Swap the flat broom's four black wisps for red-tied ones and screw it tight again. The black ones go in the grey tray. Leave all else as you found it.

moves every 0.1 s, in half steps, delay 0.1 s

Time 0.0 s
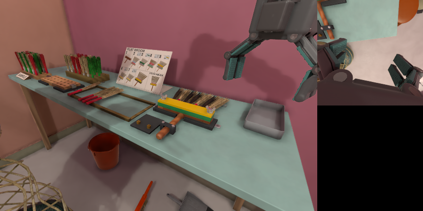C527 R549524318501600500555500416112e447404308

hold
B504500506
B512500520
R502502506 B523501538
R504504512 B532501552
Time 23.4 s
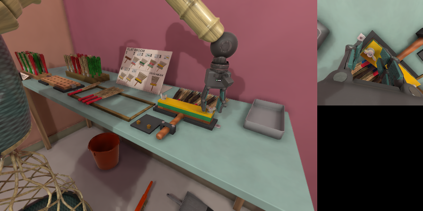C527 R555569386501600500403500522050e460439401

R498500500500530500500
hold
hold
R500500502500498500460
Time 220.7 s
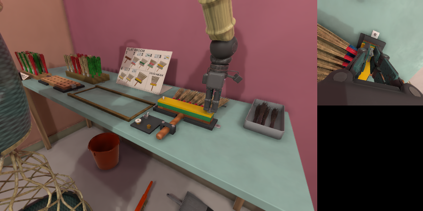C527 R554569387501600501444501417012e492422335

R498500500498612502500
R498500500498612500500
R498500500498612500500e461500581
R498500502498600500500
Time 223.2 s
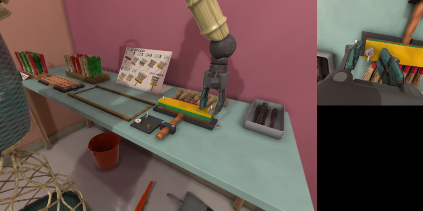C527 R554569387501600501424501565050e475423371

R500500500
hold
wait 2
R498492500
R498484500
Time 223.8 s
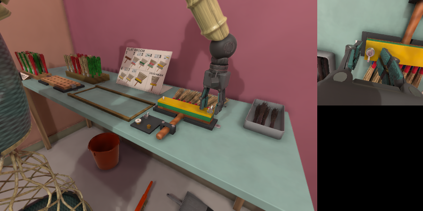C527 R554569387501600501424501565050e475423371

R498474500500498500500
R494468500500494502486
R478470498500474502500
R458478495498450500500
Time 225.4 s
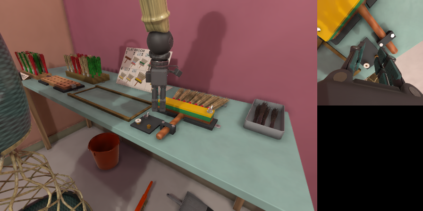C527 R498567382501600501508500400036e470403334

R418522491498392502500
R428524493500400502500e520512496
R450522495500426502500e520514498
R474518496500452500500e518514502
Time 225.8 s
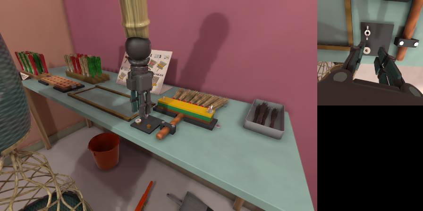C527 R481572380501600501575500434036e472404332

R490510500500476500500e512510500
Re506504498
hold
hold
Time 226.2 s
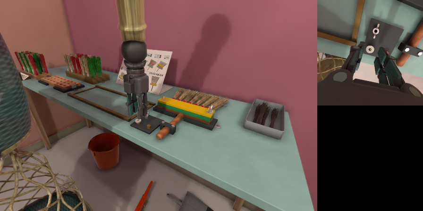C527 R479574380501600501585500447036e474406333

hold
R500522500
R500540500
R500538502
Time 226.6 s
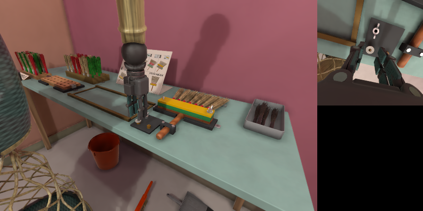C527 R479577380500600501584500446036e474406335

R500524502
R498510498
hold
R500500500
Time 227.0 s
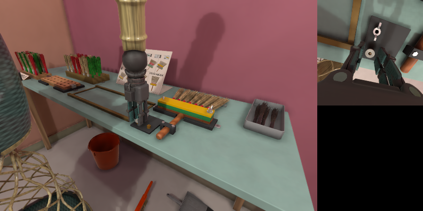C527 R479581380500600501584500446036e474409344

R500500500500500500481
hold
hold
hold
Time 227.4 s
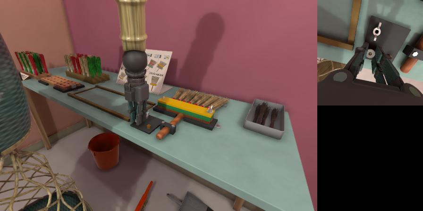C527 R479581380500600501584500446021e474409344

hold
R500500500500500500495
hold
hold
R500490502
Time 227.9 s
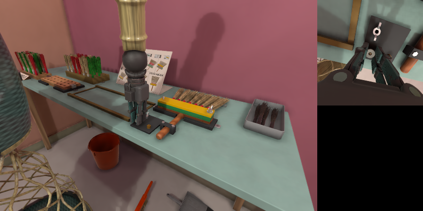C527 R479581380500600501584500446020e475409344

R500480504
R508462512
R518446526
R533442548500498500500e523500426
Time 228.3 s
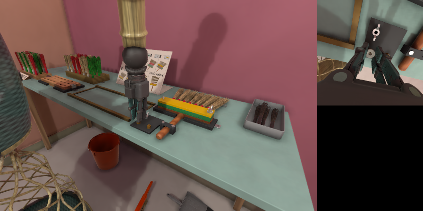C527 R480577381501600501584500446020e475407338

R543450563498496500500e529514450
R551466579498496500500e534524484
R557482585500496500500
R559492589
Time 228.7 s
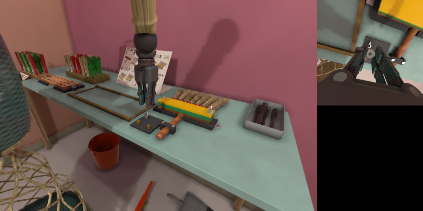C527 R489566394500600500586499448020e480410327

R559498587502496500500
R553504579e533538538
R543508565e526536534
R527510542e516524526
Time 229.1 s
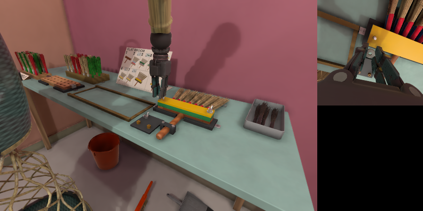C527 R502566412500600500587500450020e488418334

R512508520502498498500
R504504508
R500500502
hold
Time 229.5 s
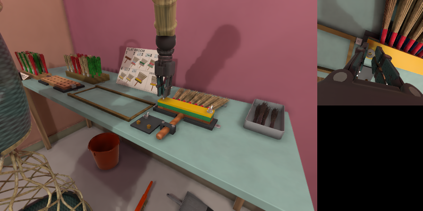C527 R506567418501600501587500451020e490421337

hold
hold
R498504500
R498508500
R500510500
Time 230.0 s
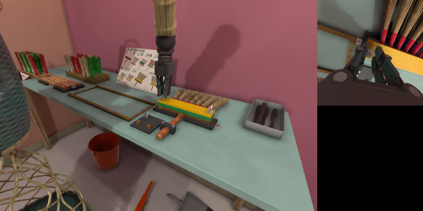C527 R506567418501600501587500451020e490421338

R500510500
R498510500
R498510500
R500508500
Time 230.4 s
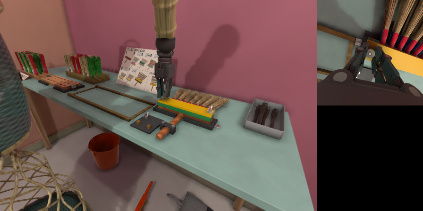C527 R506570418501600501587500451020e491422339

R500508500
R500508500
R500508500
R500506500
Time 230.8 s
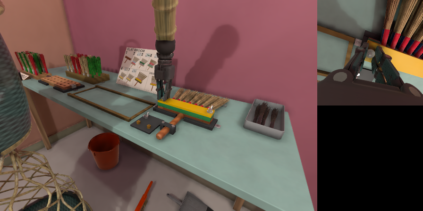C527 R506572418501600501587500451020e491423340

R500500500
hold
hold
hold
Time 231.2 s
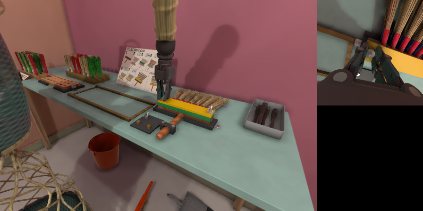C527 R506572418500600501587500451020e491423340

hold
hold
R498500500500500500512
hold
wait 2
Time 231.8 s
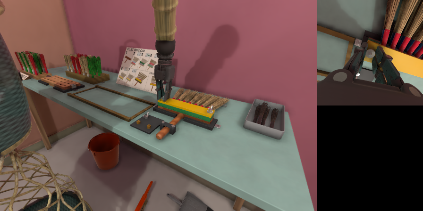C527 R506572417500600501587500451031e491423340

hold
hold
R500488500
R498476496
R488466484
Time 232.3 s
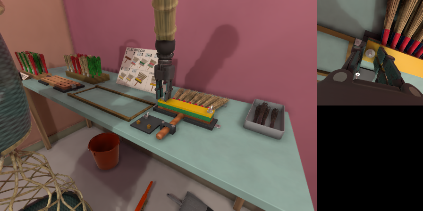C527 R506571417501600500587500451033e491422340

R478462468500500500508
R463472448
R453488433e475466458
R447504427e478472466
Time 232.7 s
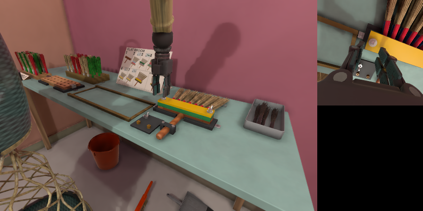C527 R501564411501600501587500451041e486416333

R447518427e478476480
R453534439e482486504
R461542453
R476538468
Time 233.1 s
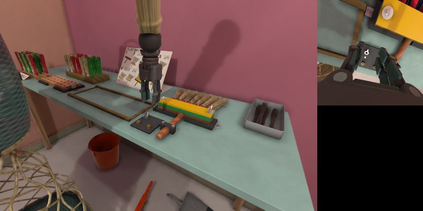C527 R490568396501600501587500451041e481411329

R488528484
R496514494
hold
R498500500
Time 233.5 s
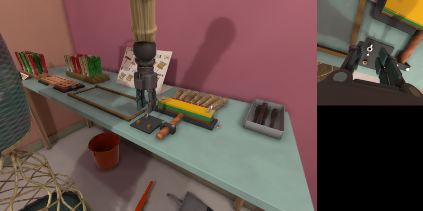C527 R487574391501600501587500451041e480411334

hold
R498502500
R498514502500506500500
R498526502500510500500
R500532502498508500500
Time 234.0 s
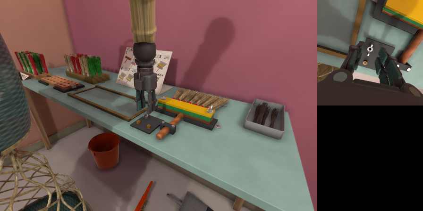C527 R487575391500600501586500450041e480411336

R500532500
R500526500500502500500
R500516500
R498508500
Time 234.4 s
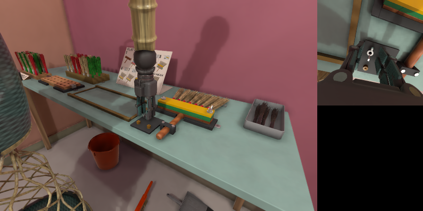C527 R487582392500600500584500446041e481414344

hold
hold
R500498500500500500460
hold
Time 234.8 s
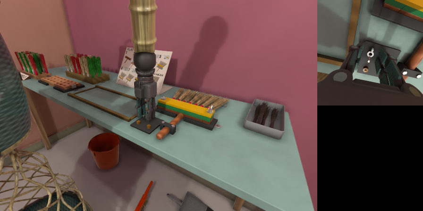C527 R486583392500600500584500446041e481415346

hold
hold
hold
hold
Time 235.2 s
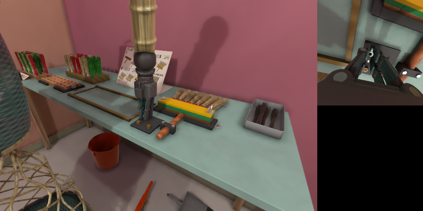C527 R486583392500600500584500446012e481415345

R500486502500498500500e504496480
R500472502500494500500e503490460
R504456504500478500500e511490436
R506450510500456500500e523498420
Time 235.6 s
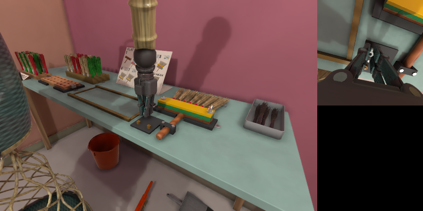C527 R487579392500600500586500450012e481414341

R512454518500428500500e541516411
R514466522500408500500e555536417
R516472524500398500500e559546423
R516474524500394500500
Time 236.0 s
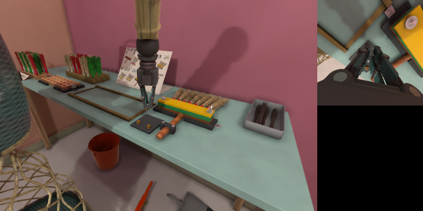C527 R489570396501600500600499504012e489417324

R516474526500392500500
R516476528500394502500e547552453
R520482528500396500500e544554463
R520490528500396500500e540552477
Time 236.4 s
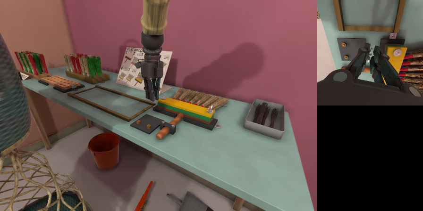C527 R493564401500600500567500574012e499427311

R520494530500396500500e536550488
R520498532500398500500e532548496
R522500532500398500500e530546500
R522500532500398500500e528544502
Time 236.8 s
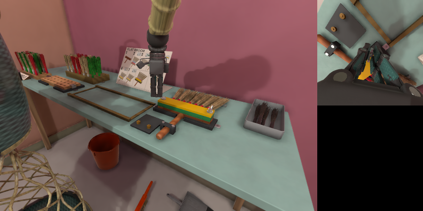C527 R498563408501600500497500600012e507438308

R520500532500398502500e524540504
R522500532500398500500e522540506
R520502530502404500500
R516508526502416500500
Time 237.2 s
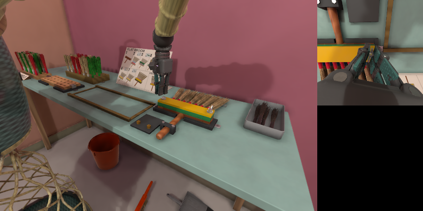C527 R503563414500600500429501571012e512447309

R512512520500440500500
R506512510500466500500
R502508506500486500500
hold
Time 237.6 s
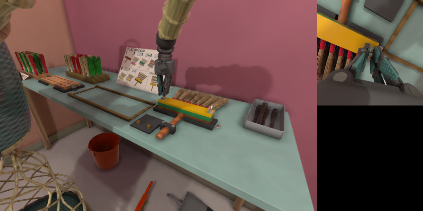C527 R506566418500600500408500539012e515452311

R498500500
hold
hold
R500502500
R500506500
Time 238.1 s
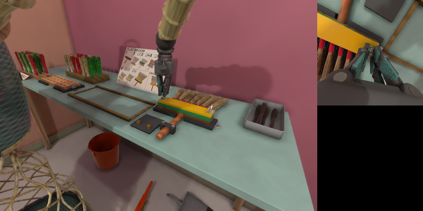C527 R506566418500600500408500539012e515452312

R498508500
R498508500
R498510500
R500510500500498500500e506512500
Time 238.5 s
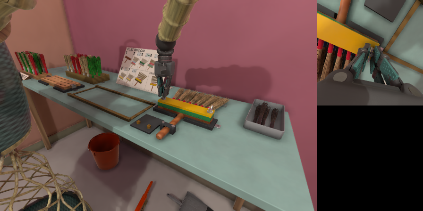C527 R506568418500600500408500539012e515453312

R500508500
R500500500500500500500
hold
hold
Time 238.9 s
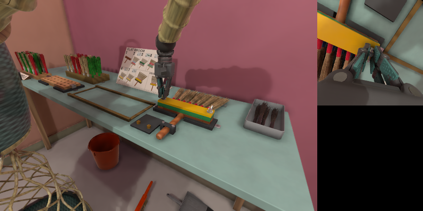C527 R506569418500600500408500538012e516454312

hold
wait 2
R498500500500544500500
R498500500500590500500
R498500500500608500500
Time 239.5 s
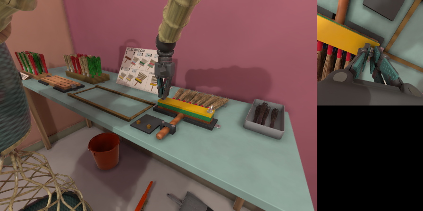C527 R506569418500600500413500549012e515453313

R498500498500608500500e480464518
R498500498500608500500
R498500498500608500500e476462522
R498500500500608498500
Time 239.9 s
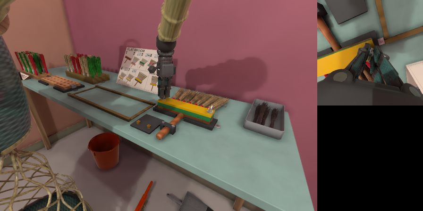C527 R506569418500600500475499597012e511444317

R498500500500612498500e470458530
R498500500500614500500
R498500500500612500500
R498500500498614498500e455450545
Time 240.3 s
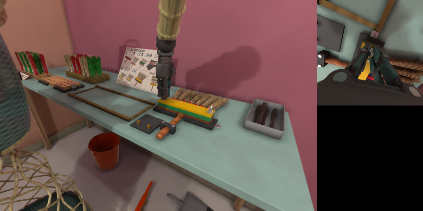C527 R506569418500600501554499584012e505436324

R498500500498616500500
R500500500500618500500
R500500500498618500500
R500500500498618500500e439452565
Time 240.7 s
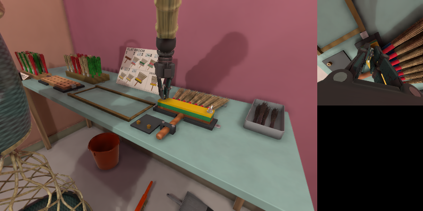C527 R506569418500600501599500514012e495425334

R500500500498618498500
R500500500498620498500e435464567
R500500500498620500500
R500500500498618500500
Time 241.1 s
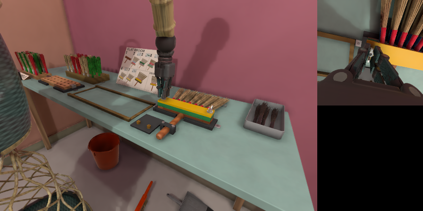C527 R506569418500600501573500432012e482417347

R500500500498618498500
R500500500498618498500
R500500500498618500500
R500500498498618500500e437494565
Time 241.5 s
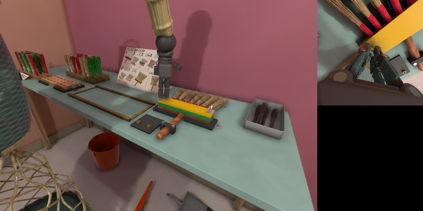C527 R506569418500600501494501400012e468412361

R500500498498618500500
R500500498498618500500
R500500498498618500500e435508565
R500500498498618500500
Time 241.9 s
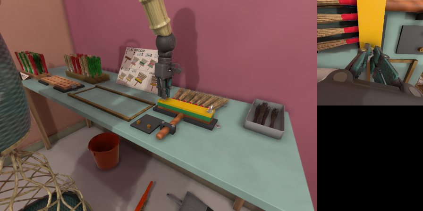C527 R506569418500600501419501442012e455411375

R500500498498618500500e435516567
R500500498498614500500
R500500498498604500500
R500500500498594500500e449524553
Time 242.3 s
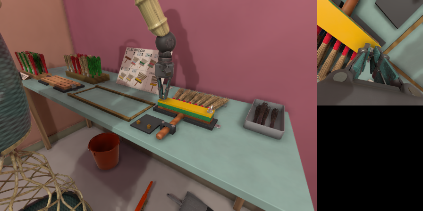C527 R506569418501600501403500525012e442414388

R500500500498590500500e470516530
R500500498498590500500e484510516
R500500498498584500500e490508512
R500500498498554500500
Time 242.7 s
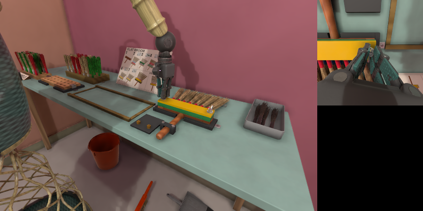C527 R506569418501600501442500581012e435417395

hold
hold
hold
R500500500498500500538
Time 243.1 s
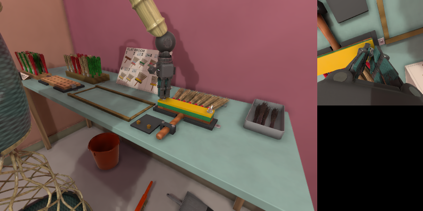C527 R506569418501600501463500593012e434417396

hold
hold
R498502500500498502500
hold
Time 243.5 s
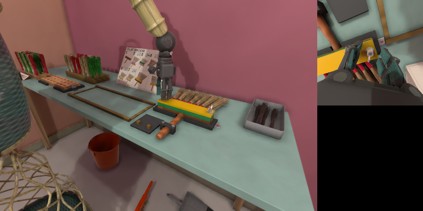C527 R506569418501600500463500593050e433418397

R500500498
R500498498500474500500
R500498500500430500500
R500500500500400500500e555476445
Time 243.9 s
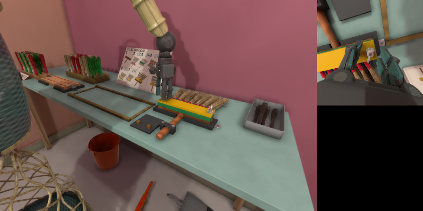C527 R506569417501600500450500586050e435417395

R500500498500390500500
R500498500500388500500
R498498502500388500500e561486439
R498500500500388500500
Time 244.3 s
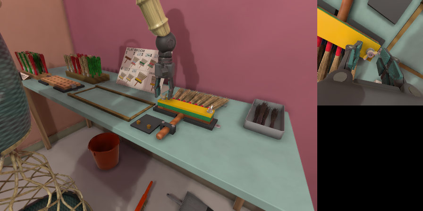C527 R506569417501600500402501522050e447413383

R500500500500388500500
R500500500500390502500e561498441
R498498500500390502500
R500500500500388500500e561506439
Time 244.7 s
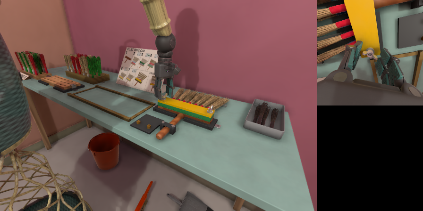C527 R506569417500600500418500442050e459411371

R500500500500388500500
R500500500500390500500
R500498500500390500500e563518439
R498500500500388500500
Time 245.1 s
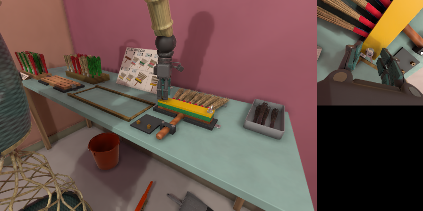C527 R506569418501600500488500401050e472413358

R500500500500388502500
R500500500500388502500e563534437
R500498500500390500500e563538437
R498500500500390500500
